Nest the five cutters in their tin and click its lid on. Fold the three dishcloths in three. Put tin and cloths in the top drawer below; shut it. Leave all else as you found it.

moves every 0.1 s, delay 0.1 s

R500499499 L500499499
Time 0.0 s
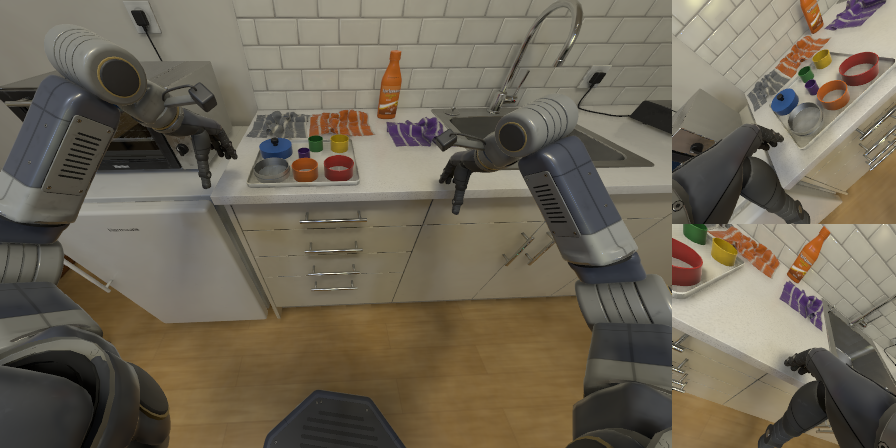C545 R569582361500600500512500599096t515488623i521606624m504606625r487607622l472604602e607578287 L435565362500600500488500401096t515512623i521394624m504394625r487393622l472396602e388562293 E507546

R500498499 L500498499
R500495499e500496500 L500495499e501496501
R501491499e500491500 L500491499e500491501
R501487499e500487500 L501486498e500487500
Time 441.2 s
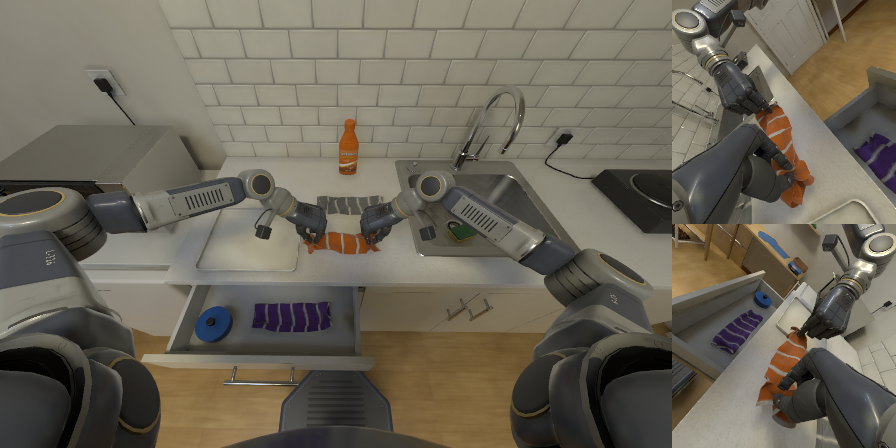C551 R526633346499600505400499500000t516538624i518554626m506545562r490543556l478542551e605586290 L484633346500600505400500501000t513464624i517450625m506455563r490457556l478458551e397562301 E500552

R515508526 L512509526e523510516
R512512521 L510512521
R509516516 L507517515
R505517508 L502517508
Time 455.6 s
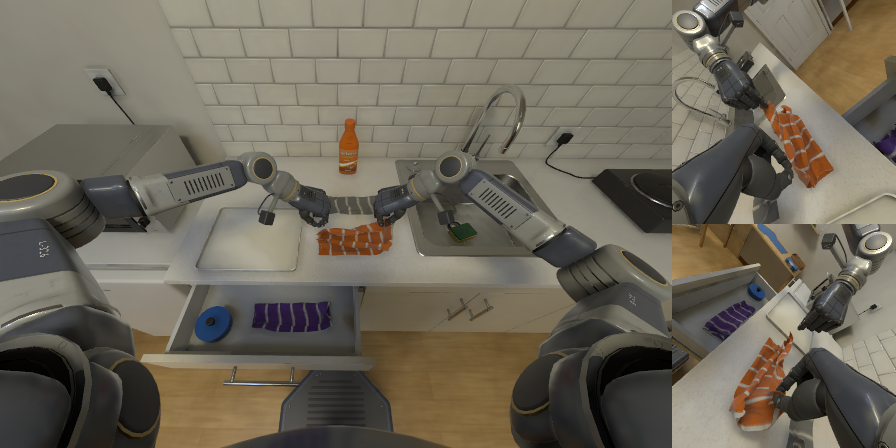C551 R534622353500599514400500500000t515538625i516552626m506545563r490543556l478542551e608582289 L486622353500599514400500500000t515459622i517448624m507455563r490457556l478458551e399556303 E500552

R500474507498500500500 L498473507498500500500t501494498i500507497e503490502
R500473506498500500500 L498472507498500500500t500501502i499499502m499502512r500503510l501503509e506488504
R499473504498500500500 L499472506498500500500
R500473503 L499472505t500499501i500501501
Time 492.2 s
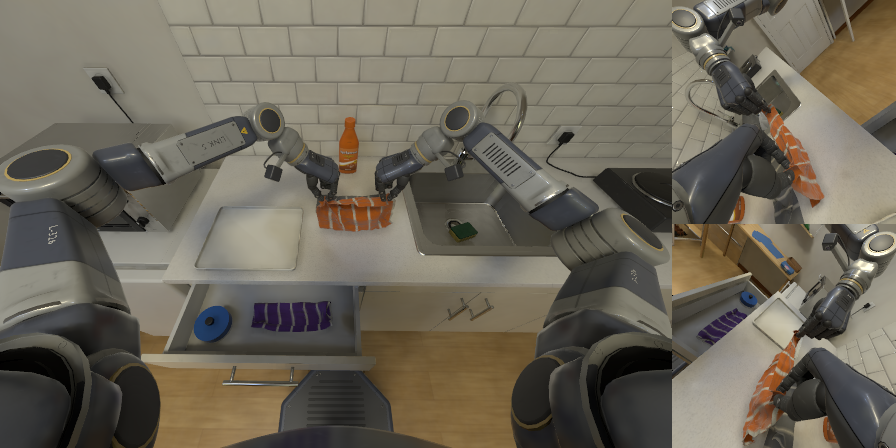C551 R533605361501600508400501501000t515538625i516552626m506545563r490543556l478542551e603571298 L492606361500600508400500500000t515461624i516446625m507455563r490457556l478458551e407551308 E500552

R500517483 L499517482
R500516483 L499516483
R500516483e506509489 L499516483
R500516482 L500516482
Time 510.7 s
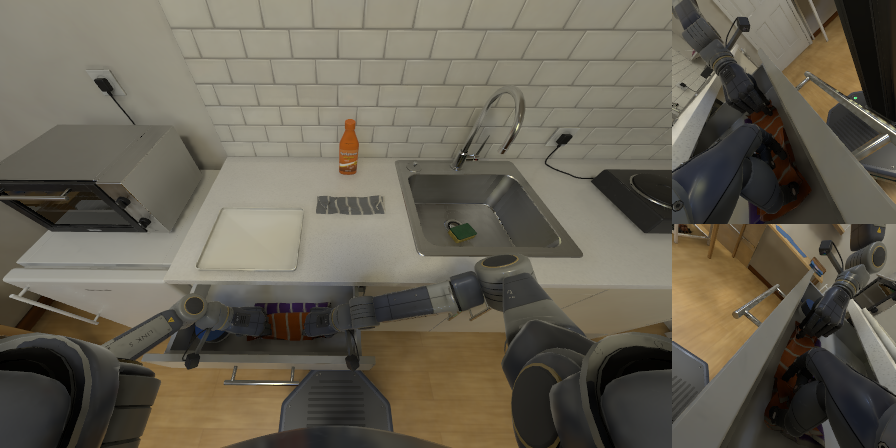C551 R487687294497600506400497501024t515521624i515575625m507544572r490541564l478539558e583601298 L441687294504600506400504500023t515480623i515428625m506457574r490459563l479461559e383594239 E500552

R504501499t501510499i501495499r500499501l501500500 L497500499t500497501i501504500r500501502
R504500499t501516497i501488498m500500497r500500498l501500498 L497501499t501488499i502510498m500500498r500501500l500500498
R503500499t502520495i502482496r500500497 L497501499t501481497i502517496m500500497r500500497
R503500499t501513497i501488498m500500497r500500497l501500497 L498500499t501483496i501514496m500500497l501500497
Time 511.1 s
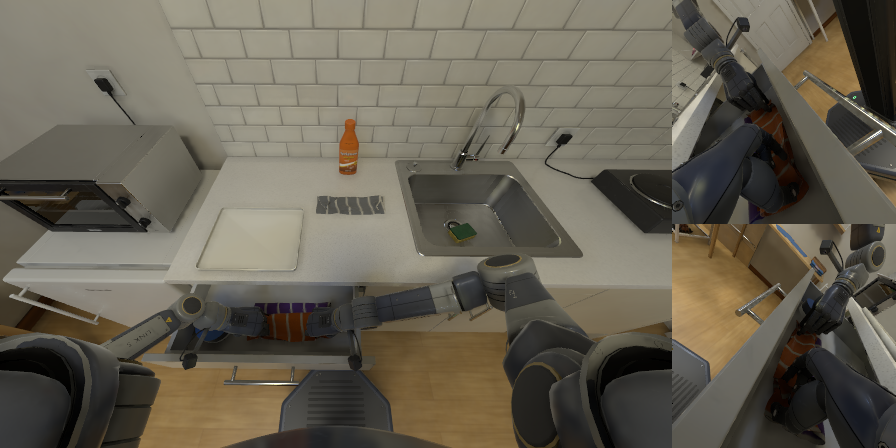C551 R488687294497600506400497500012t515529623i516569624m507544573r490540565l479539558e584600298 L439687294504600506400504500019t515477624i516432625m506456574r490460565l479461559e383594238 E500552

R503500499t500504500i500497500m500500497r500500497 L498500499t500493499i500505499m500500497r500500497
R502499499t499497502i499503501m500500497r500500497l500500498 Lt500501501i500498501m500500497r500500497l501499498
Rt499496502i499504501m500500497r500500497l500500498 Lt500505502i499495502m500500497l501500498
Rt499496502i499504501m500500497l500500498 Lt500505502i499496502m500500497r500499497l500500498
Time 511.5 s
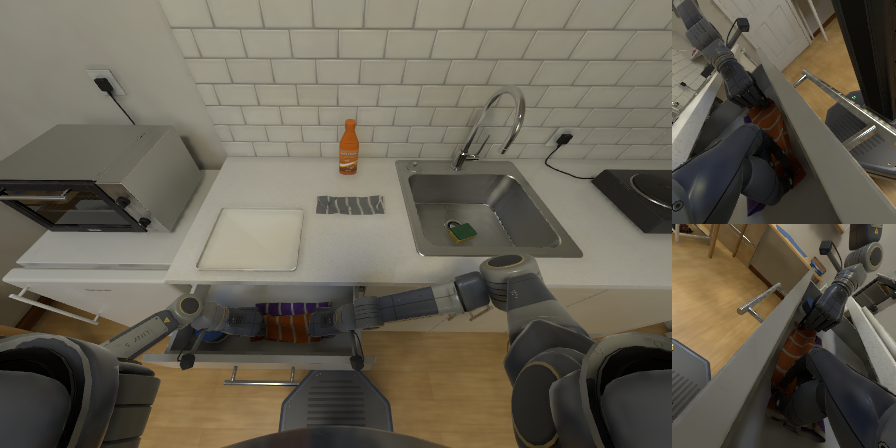C551 R489687294497600506400497501000t516540621i516560623m507544569r490540561l479539555e585600298 L438687294504600506400504500000t516463621i517443622m506456569r490459561l479461556e383594238 E500552

Rt500497502i500503502r500501499l500501499 Li499497502l500499498
Rt500497501i500503501m500500501l500501500 Lt499503501r500499500l500499500
Rt500498501m500500503r500501502l500500502 Lm500500502r500500502
Rr500500503 Lm500500503r500500503l500500502
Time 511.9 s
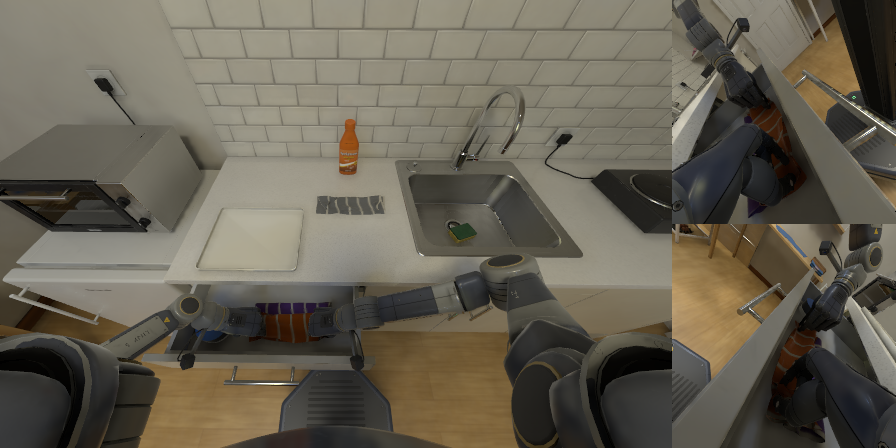C551 R489687294497600506400497500004t515536623i516565625m507544567r490541559l479540554e585600298 L438687294504600506400504500005t515467623i516438625m506456567r490459559l479460554e383594238 E500552

R502496499m500500503l500499503 L499496500t500502501m500500503r500501503l500501502
R503491499r500500502 L499490500i500499500m500500503r500501503l500501502
R503483500t500499500m499500503r500500502 L499483500t500502501i499499500l500501502
R503477501t500487501i499506501l500500502 L498477500501500500500t500505501i499495501m500501503r500501503l501501503e495488494
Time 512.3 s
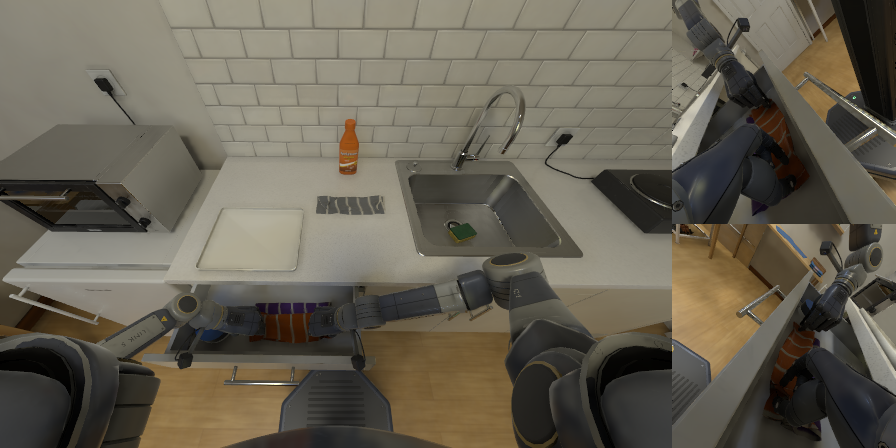C551 R490684294497600506400497500005t515534624i516566625m507543570r490541562l478539557e586599298 L438684294504600506400504500007t515469624i516437625m506457570r490460563l478461557e382592237 E500552

R503474501501500500500m500500502r500500502 L499474500t500509501i499491501m500500502r500500502l500500502e495488493
R502473501502500500500t500490500m500500502r500500502 L500474501502500500500t500508500m500500502r500500502l500500502
R501474501502500500500i500502500m500500502l501500501 L500474502i500495500m500499502
R501475501502500500500r500500501l501500501 L500474502502500500500
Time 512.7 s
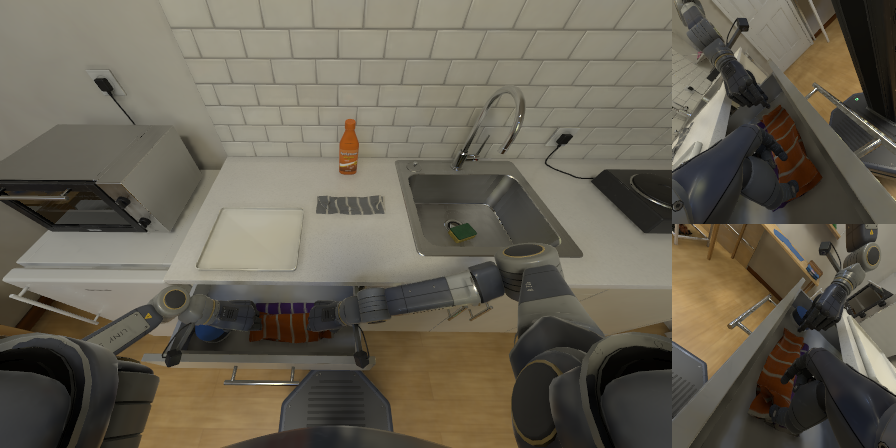C551 R491672295497600508400497500020t515522625i515571626m506543573r491541565l478539558e590593300 L437673295504600508400504500020t515477624i515429626m506457573r490460565l478461559e380587235 E500552

R501480502 L500480501
R501487501 L500486500
R501493499 L501493499
L501498499
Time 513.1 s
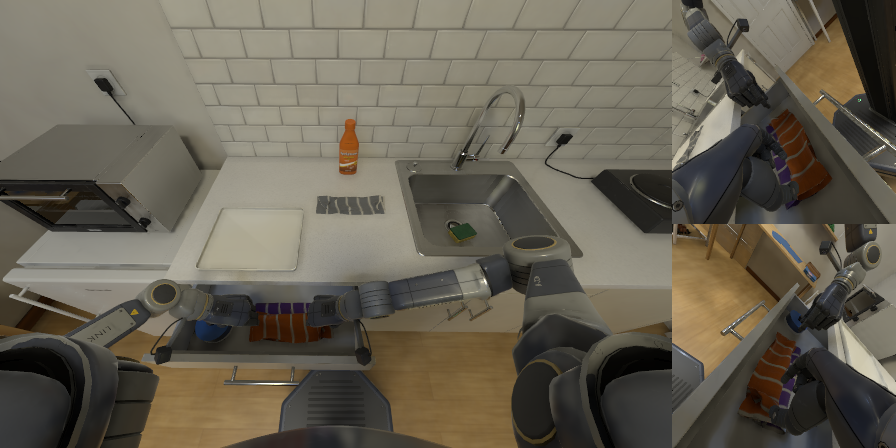C551 R491665296497599510400497500021t515522624i515572625m506543574r491541566l479539559e592589301 L437665296504599510400504501021t515478624i515428626m506456574r490460566l478461560e378581233 E500552

hold
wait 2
R499503499t500503500i499497500
R498506499t500505500i499495500
R496510499499500500500i500495500
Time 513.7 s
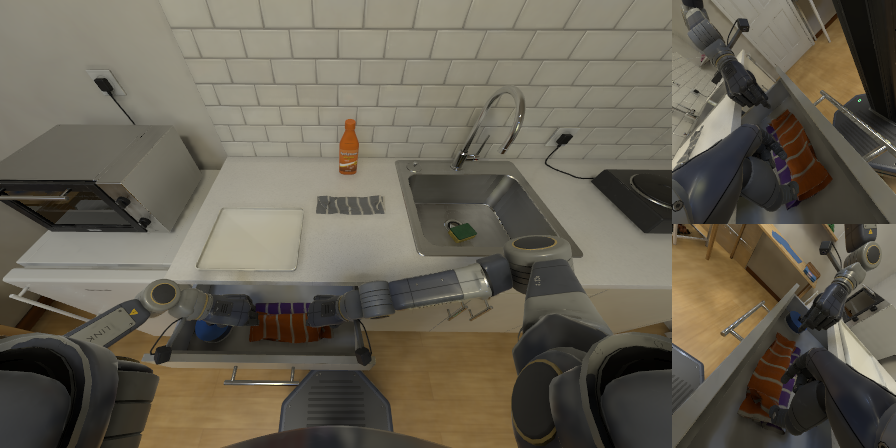C551 R491665296497599509400497500021t515522624i515572625m506543574r491541566l479539559e591589301 L437665296504599509400504501021t515478624i515428626m506456574r490460566l478461560e377581233 E500552

R495514498t500504500i500494500
R494516498499500500500t500503500
R495516498499500500500t501504499i501494498
R495516498499500501500t500502500i500499500
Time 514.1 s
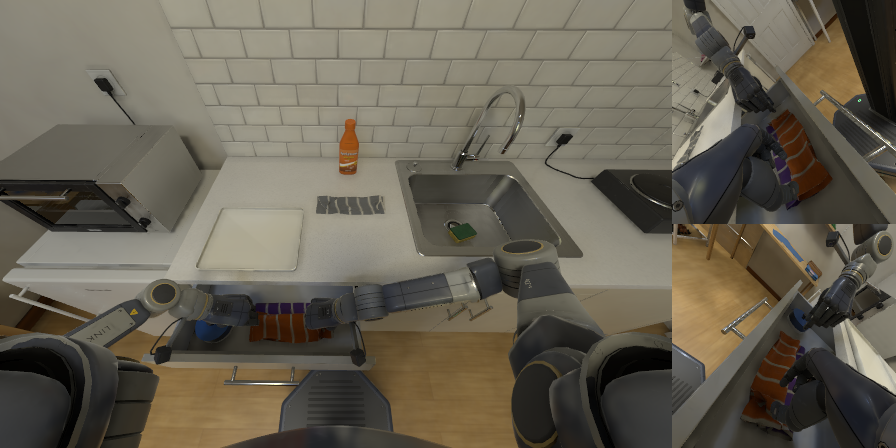C551 R488671295497600508400497500012t515528624i515565626m506543574r491541566l479539559e588593301 L437665296504599509400504500021t515478624i515428626m506456574r490460566l478461560e378581233 E500552

R496516498499500501500t500504499i501494499
R498516498499500500500t501510497i502489497m500500497r499500497l500500498
R499516499t500499500i500502500m500500501r500500501l500500501
R500517499m500500501l500500501
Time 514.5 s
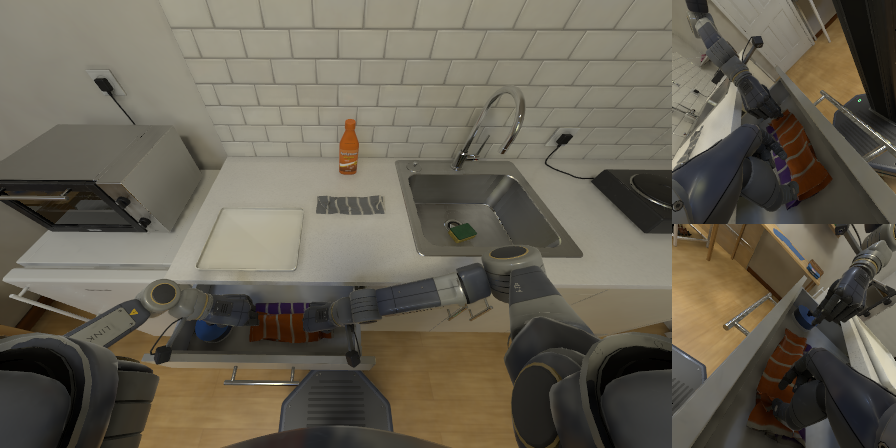C551 R486679295497600506400497501002t515533623i516558624m506543573r490541565l479539559e585597300 L437665296504599509400504501021t515478624i515428626m506456574r490460566l478461560e378581233 E500552

R500516499t499494502i498508502r500500502
R501512499
R501508499
hold
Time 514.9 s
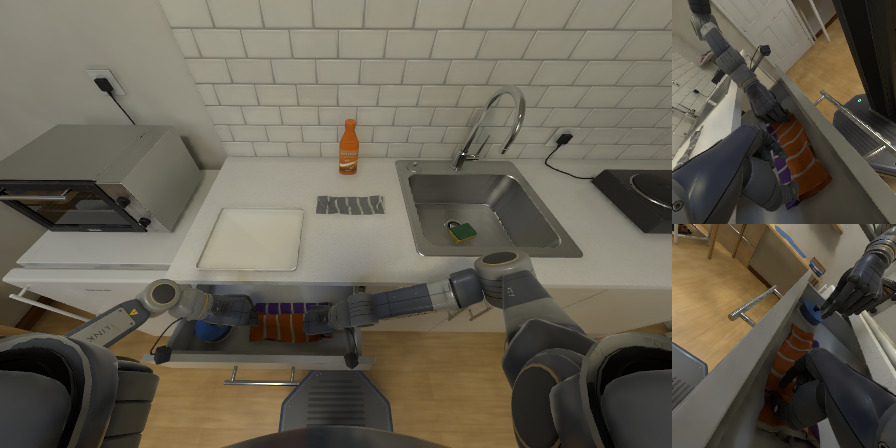C551 R486685295497600506400497501009t515529624i515564625m506543574r490540566l479539560e583600299 L437665296504599509400504501021t515478624i515428626m506456574r490460566l478461560e378581233 E500552

hold
R501500500
hold
Rt500495500i500505500
R502500499t501485500i500513500
R503500499t501479500i500515500
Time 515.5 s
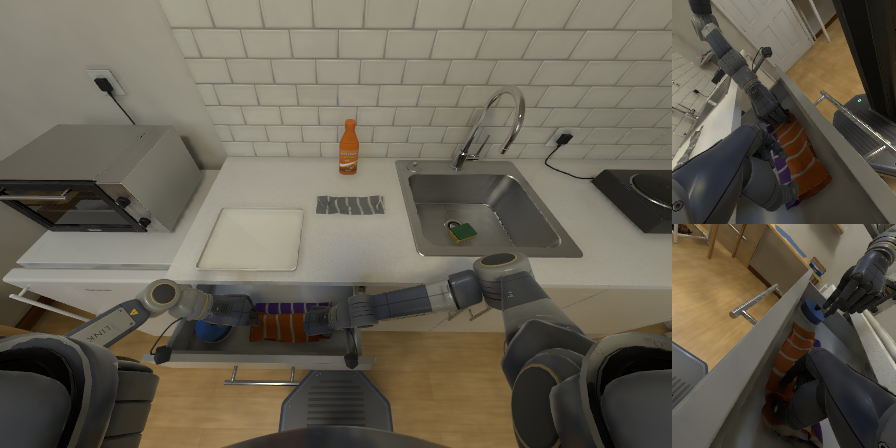C551 R486687295497600506400497501009t515530624i515564625m506543574r490540566l479539560e583600299 L437665296504599509400504501021t515478624i515428626m506456574r490460566l478461560e378581233 E500552

R503500498t501480499
R504500498t500486499
R504500498
R503500499t500499500i500498500
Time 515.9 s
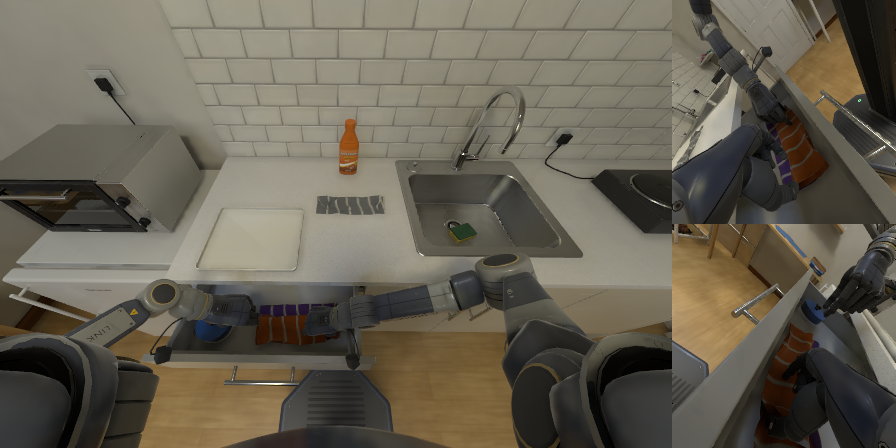C551 R487687295497600506400497501037t516509624i515579625m506543574r490540566l479539560e584600298 L437665296504599509400504501021t515478624i515428626m506456574r490460566l478461560e378581233 E500552

R503500499t500512501i501490499m500500498r500500498l500500498
R503500498t501521499i502483497m500500497r500500497
R503500498t501524498i502481496m500500497r500500497l501500497
R503500498t500498500i499510501m500500502r500500502l500500501
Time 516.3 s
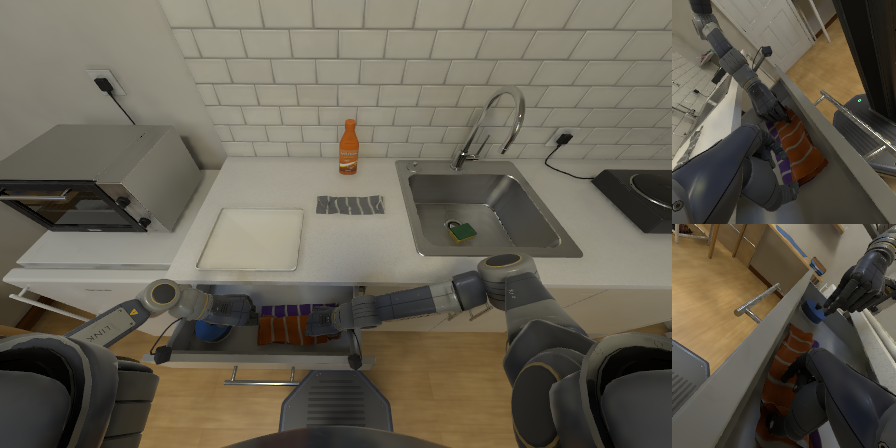C551 R488687294497600506400497500027t515515624i516570624m506544572r490540565l479539558e585600298 L437665296504599509400504501021t515478624i515428626m506456574r490460566l478461560e378581233 E500552

R503499499t499489502m500500502r500500502
R503499499t499486501m500500502r500500502
R503500498t499492500m500500501
R503500498t500495500
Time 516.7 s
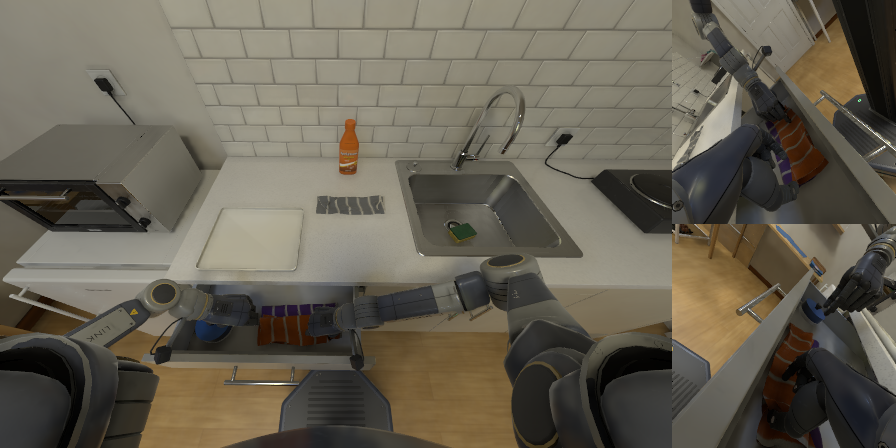C551 R489686294497600506400497501030t515516624i515578625m506543573r490540566l478539559e586600298 L437665296504599509400504501021t515478624i515428626m506456574r490460566l478461560e378581233 E500552

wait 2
Rt501500500
hold
Rt501501500
R502495499t501501500
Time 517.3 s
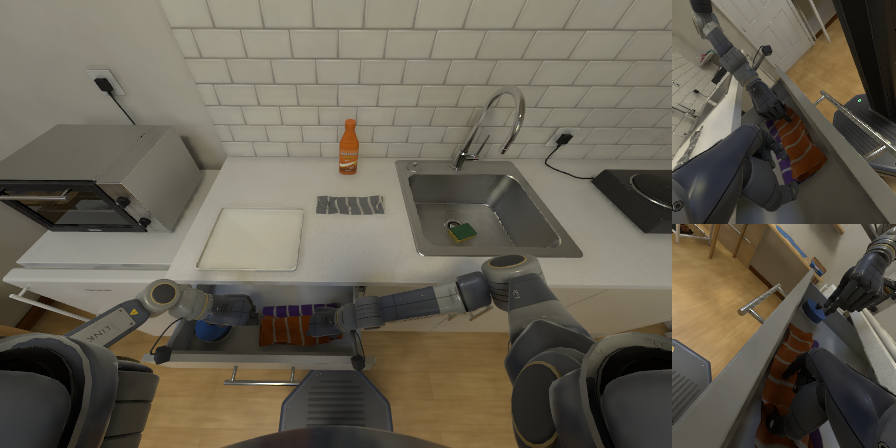C551 R490687294497600506400497500036t515511624i515580625m506543574r490540566l478539559e586600298 L437665296504599509400504501021t515478624i515428626m506456574r490460566l478461560e378581233 E500552

R502489499t501502500
R501481500t500502500
R501474502
R501471503
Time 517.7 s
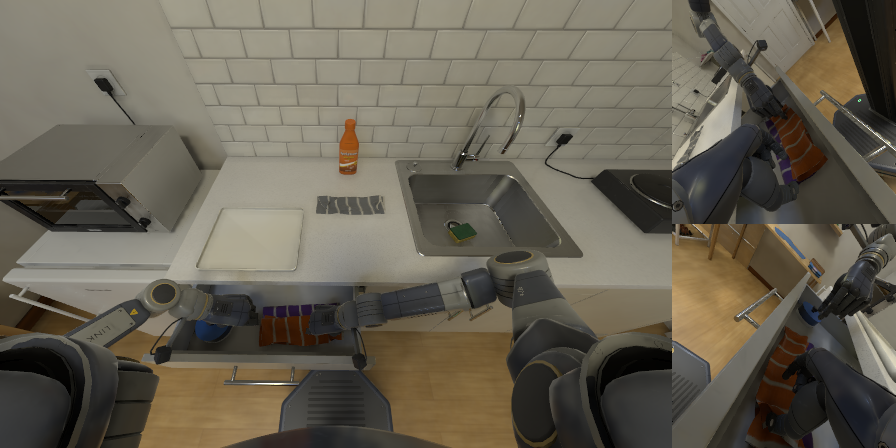C551 R490680294497600506400496501034t516512624i515580625m506543574r490540566l478539559e588597298 L437665296504599509400504501021t515478624i515428626m506456574r490460566l478461560e377581233 E500552

R501471503
R501471502
R501472502e502477512
R501479502e500481510
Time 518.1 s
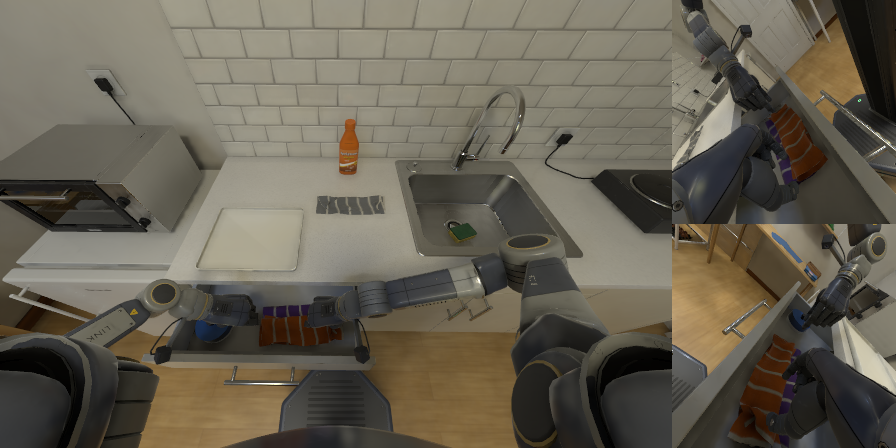C551 R490667296496600506400496501034t515513624i515580625m506543574r490540566l478539559e590589302 L437665296504599509400504501021t515478624i515428626m506456574r490460566l478461560e377581233 E500552

R501486501
R501493500
hold
hold
